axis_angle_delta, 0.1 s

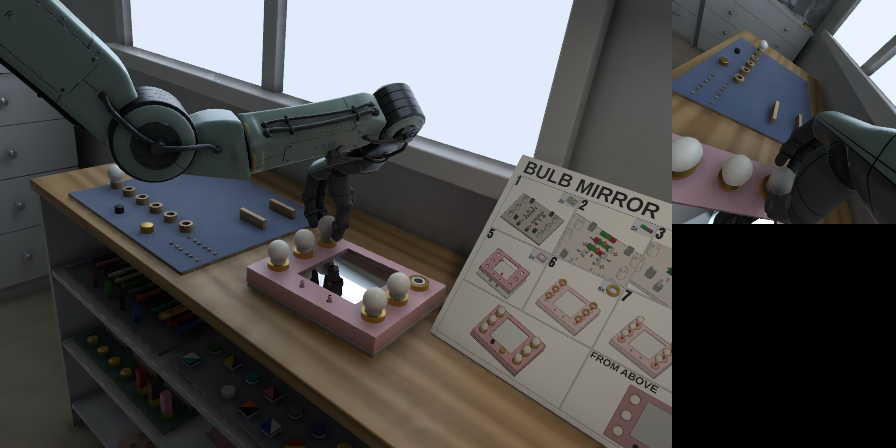R 653 -132 76, 1 -1 -100, 25 97 -1, 39, tips 20 27 149, 30 85 150, 8 86 150, -13 49 80. Base. Camera -21 -716 498, 69 58 -43, 67 -74 9

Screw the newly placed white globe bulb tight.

position: 0.0 0.0 0.2; rotation: 0.02 0.03 1.00 17.2; gripper: 4.0; thumb: 0.0 0.0 0.0; index: 0.0 0.0 0.0; middle: 0.0 0.0 0.0; ring: 0.0 0.0 0.0
base: 0.0 0.0 0.0
